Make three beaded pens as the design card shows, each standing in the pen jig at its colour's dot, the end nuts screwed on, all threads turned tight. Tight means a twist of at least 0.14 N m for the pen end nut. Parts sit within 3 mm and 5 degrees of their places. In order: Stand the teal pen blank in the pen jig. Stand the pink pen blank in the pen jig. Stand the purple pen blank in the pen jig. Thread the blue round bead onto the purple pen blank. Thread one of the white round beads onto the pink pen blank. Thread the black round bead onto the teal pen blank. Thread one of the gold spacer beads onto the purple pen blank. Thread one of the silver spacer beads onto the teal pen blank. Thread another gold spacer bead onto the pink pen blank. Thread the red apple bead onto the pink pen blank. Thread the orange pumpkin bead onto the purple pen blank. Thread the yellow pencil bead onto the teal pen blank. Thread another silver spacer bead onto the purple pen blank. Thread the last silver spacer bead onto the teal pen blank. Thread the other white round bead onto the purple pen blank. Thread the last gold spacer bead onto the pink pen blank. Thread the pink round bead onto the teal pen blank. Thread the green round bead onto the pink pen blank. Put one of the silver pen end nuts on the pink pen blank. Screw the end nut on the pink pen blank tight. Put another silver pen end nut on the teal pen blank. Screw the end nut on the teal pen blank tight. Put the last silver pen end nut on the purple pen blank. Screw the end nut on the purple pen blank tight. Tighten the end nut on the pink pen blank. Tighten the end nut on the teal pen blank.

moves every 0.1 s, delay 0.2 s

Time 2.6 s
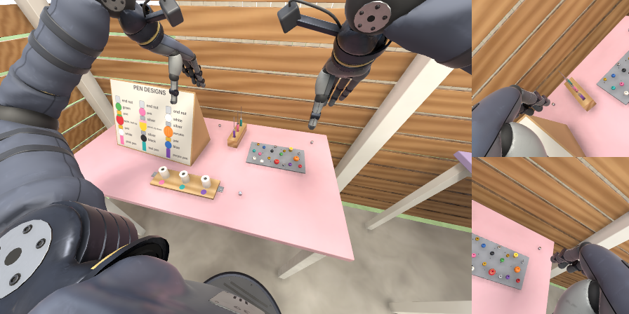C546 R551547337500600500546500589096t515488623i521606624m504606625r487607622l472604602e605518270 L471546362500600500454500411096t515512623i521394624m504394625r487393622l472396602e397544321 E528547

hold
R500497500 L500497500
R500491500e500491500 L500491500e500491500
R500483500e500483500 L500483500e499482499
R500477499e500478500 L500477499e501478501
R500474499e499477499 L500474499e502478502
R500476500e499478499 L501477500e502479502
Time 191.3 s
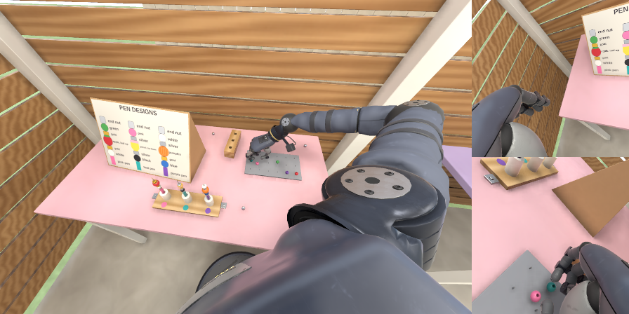C552 R529645365500600500400500493014t517527606i518567608m506544574r490540566l478539560e607559328 L375545267500600500556500417096t515512623i521394624m504394625r487393622l472396602e376543182 E466552

R500518498
R499515499
R500511500
R500507500
hold
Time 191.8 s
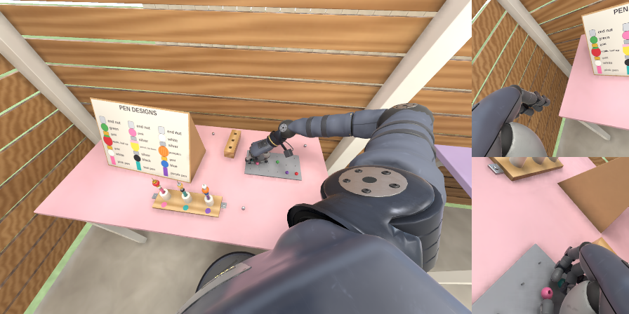C552 R529653365500600500400500493014t517527606i518567608m506544574r490540566l478539560e605562329 L375545267500600500556500417096t515512623i521394624m504394625r487393622l472396602e376543182 E466552

hold
hold
Rt500505500i500495500
hold
Ri500495500
Ri501495500
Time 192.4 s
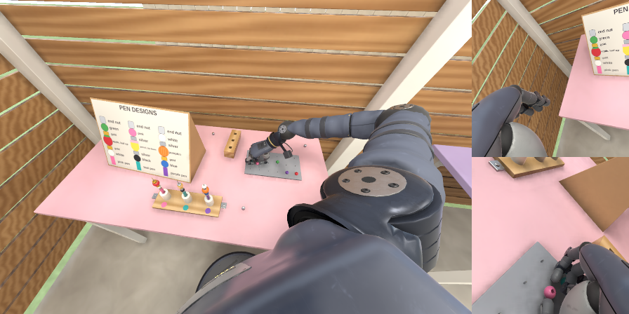C552 R529653365500600500400500493011t517529606i518565608m506544574r490540566l478539560e605562329 L375545267500600500556500417096t515512623i521394624m504394625r487393622l472396602e376543182 E466552

Rt500501500i501495500
Rt500501500i501495500
Ri499500500
Rt500501499i500499499m500500499r500500499l501500499
R500496500m500500497r500500497l501500497
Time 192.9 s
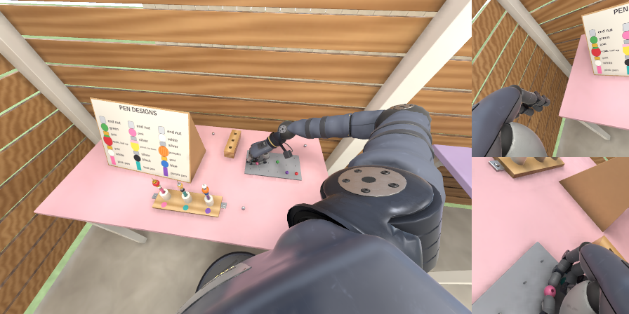C552 R529653365500600500400500493005t517532607i518559608m506543574r490540566l478539560e605562329 L375545267500600500556500417096t515512623i521394624m504394625r487393622l472396602e376543182 E466552

R499487499t501502499i501496499
R493480495m500500497r500500497
R482476489500499500500i500497499m500500497r500501498l500500498
R470474483500498500500t500502499r500501498l500501498
R462472478500497500500r500501498e494496507
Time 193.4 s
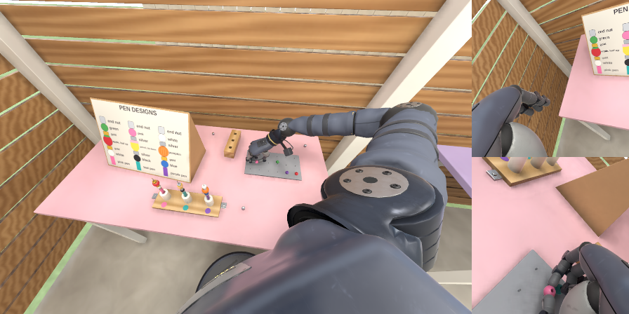C552 R525646363500600500400500492004t518533606i519558608m506544570r490540562l479539557e606560328 L375545267500600500556500417096t515512623i521394624m504394625r487393622l472396602e376543182 E466552

R459472476500497500500e491496510
R459471476500497500500
R459472474500497500500
R459472475500497500500
R459472475499497500500
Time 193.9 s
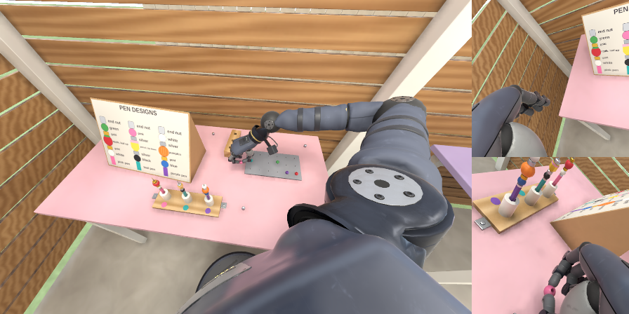C552 R507633352501600500401501487003t518533606i518559608m506544569r490541561l479540555e602559333 L375545267500600500556500417096t515512623i521394624m504394625r487393622l472396602e376543182 E466552

R458471475499497501500
R457473475500497501500
R457476474500497500500
R456479473500497500500e456498521
R454483473500498500500
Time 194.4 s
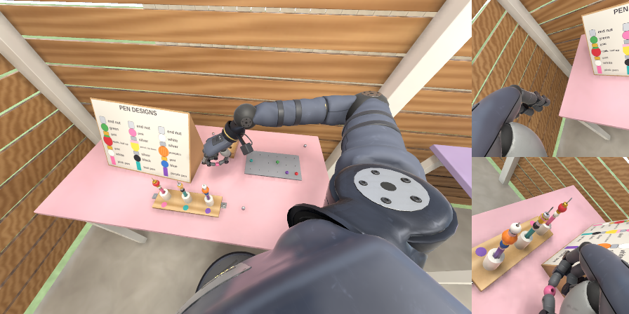C552 R484618338500600500402500482003t518533606i518559608m506544569r490541561l479540555e588561342 L375545267500600500556500417096t515512623i521394624m504394625r487393622l472396602e376543182 E466552

R455488473500498500500
R456492474500497500500
R463496478500497501500
R474498484
R485500490
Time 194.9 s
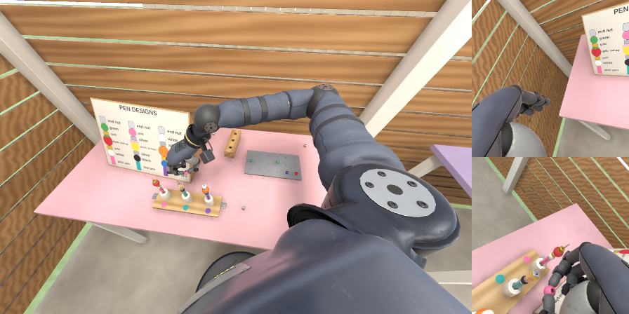C552 R460611324501600500403501477003t518533606i518559608m506544569r490541561l479540555e562562351 L375545267500600500556500417096t515512623i521394624m504394625r487393622l472396602e376543182 E466552

hold
hold
hold
R500500500500499500500
hold
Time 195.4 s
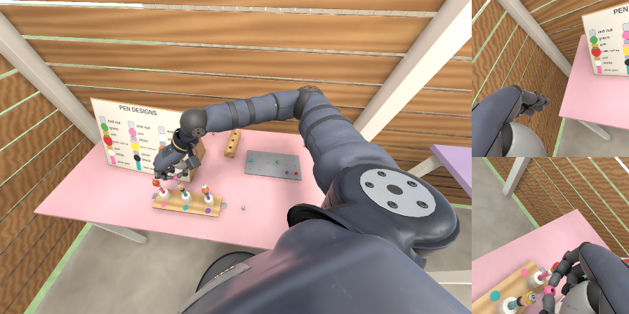C552 R454611320500600500403500476003t518533606i518559608m506544569r490541561l479540555e553563352 L375545267500600500556500417096t515512623i521394624m504394625r487393622l472396602e376543182 E466552

hold
R501501499
R501502498
R501503498
R501504499
